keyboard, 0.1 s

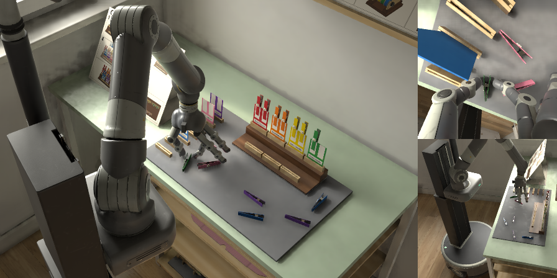R -69 1323 1311, -2 99 -14, 97 -2 -24, 23, tips 0 -24 176, 30 125 157, 0 22 178, -30 125 157. Base. Camera 1361, 0 69 72, 100 0 0

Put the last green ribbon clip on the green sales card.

> f2
